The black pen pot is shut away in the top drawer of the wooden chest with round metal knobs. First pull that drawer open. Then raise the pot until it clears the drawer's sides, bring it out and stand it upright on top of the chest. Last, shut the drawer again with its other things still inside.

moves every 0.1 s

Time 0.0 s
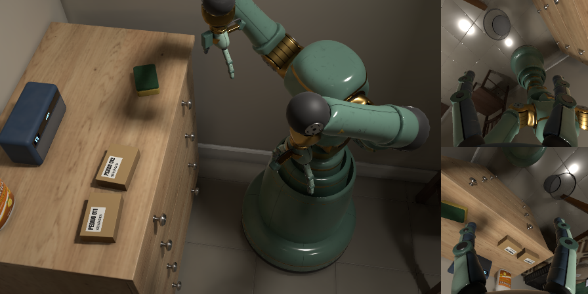C555 R500676432500600500560500420083t500451596i500549597e502664487 L534674358500600500440500580083t500550596i500451597e587662374

R501499501 L501500501t500499500i500501500
L497504502500501502500t500490500i500512500
L490512503501503505500t500488500e500508490
L481522504502504509500t500489500i500511500e500516481
L473532505502506513500t500492499i500504499e500522477
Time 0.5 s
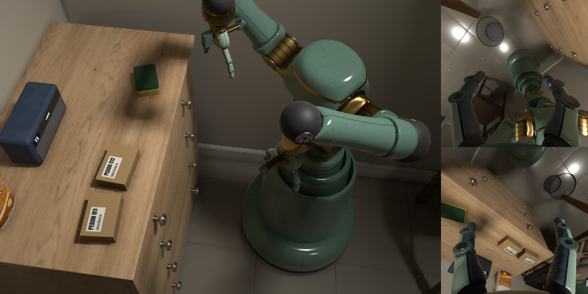C555 R500676432500600500560500420083t500450596i500549597e502664487 L528682359490599502445493583063t500537597i500463597e588666370

L469537506502508516500t500494500i500504500e499526475
L467539506503508517500t500497500i500501500
L467540506503508517500t500498501i500514500
L467542507503508517500t500501500i500503500
L468543508503508517500t500499500i500506500
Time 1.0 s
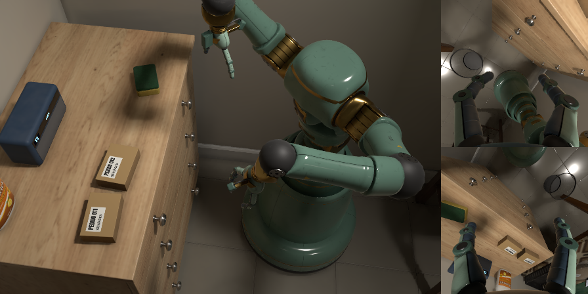C555 R500676432500600500560500420083t500450596i500549597e502664487 L508705362461591512464473589051t500533597i500471597e587679358

L469543508502508517500i500496500e493522488
R501500501 L470544508502507517500
L472545508501507517500
L473546508500507517500
L474546508500507517500
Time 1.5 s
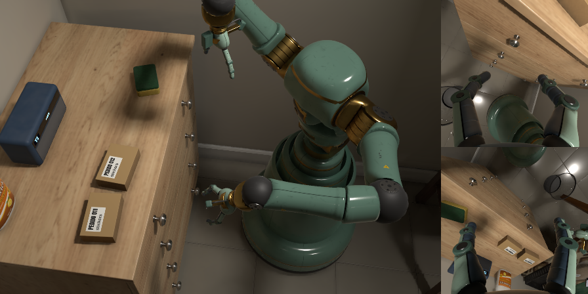C555 R500676431500600500560500420083t500450596i500549597e502664487 L492730367437574521487463592053t500532597i500468597e583693352

L474546509501507516500t500501500e482530495
L475547509501507516500
L474544509500506516500
L473540509500506516500
L474532509500505512500
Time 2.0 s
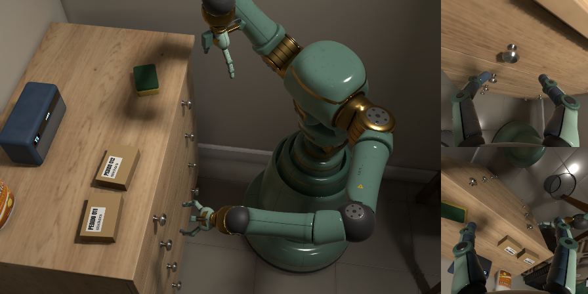C555 R500676431500600500560500420083t500450596i500549597e502665487 L476754372421553531510461592054t500533597i500468597e573713351

L477523508501502506500
L478516508
L477512508t500499500
L478510508t500488500i500511500
L481507507
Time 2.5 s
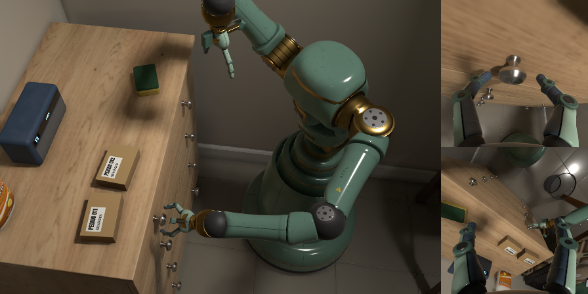C555 R500677432500600500560500420083t500450596i500549597e502665487 L464762376420550532512461591044t500527597i500472597e561725357

L488504505i500511500
L496501503t500491499i500512499
Lt500494499i500506499
L501498500t500491497i500513496
Lt500485494i500524489
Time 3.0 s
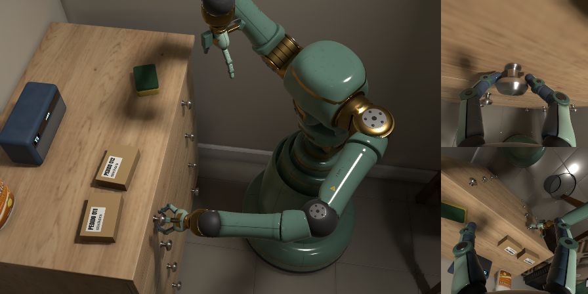C555 R500677432500600500560500420083t500450596i500549597e502664487 L461763376420550532512461591024t500516596i500482596e557727359

Lt500487495i500522491
L508498500t500486494i500522490
L517499499499500500500t500485493i500523489
L529499497t500483492i500527485
L542499495499500500500t500481490i500530482e530486482
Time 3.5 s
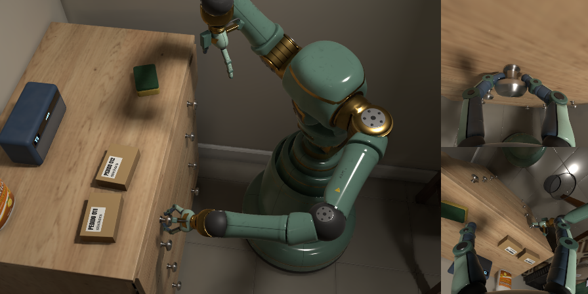C555 R500677432500600500560500420083t500450596i500549597e502664487 L467763376420550532513462592017t500513595i500485596e562725356

R503499500 L551499494t500481489i500531480
L556499493
L558499493499500499500i500529481
L559499493t500478487i500531479
L559499493499499500500
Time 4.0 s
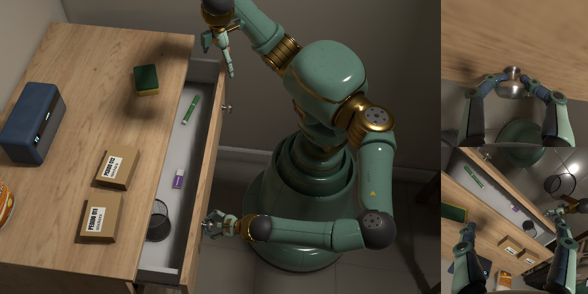C555 R500677432500600500560500420083t500450596i500549597e502664487 L495763371420551531513464592012t500511594i500489595e584717348

L559499493
L558499494499500499500
L558500494499500499500
L554500495499500500500
L548500496i500529481
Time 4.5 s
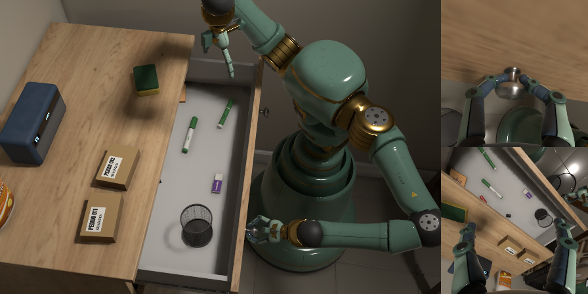C555 R500676432500600500560500420083t500450596i500549597e502664487 L522763367419551529512466593010t500510594i500489594e614719349

L537499497
L527499498
L517500500
R502499500 Lt500480489
hold
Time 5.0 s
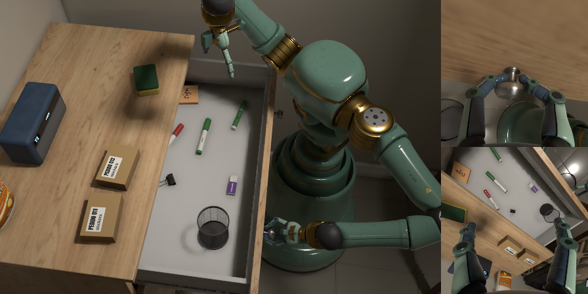C555 R500676432500600500560500420083t500450596i500549597e502664487 L531763366419551529512466593010t500510594i500489595e625719354

hold
Lt500481489i500528482
Rt500498499i500502499
Rt500491495i500509495
Rt500483489i500517489
Rt500480485i500521485
Rt500485487i500517486
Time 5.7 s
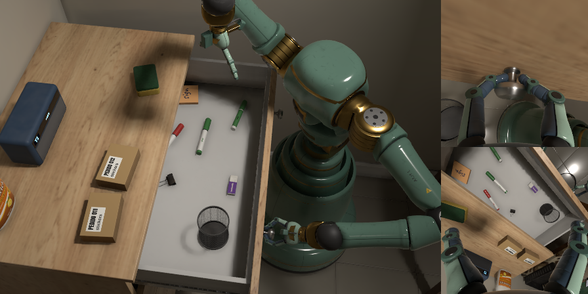C555 R500676432500600500560500420083t500432584i500567586e502664487 L531763366419551530512466593010t500510594i500489595e625719354

Ri500510491
hold
hold
R501501500t500498498i500499500
R501506495t500511509i500488509 Lt500482490i500527484
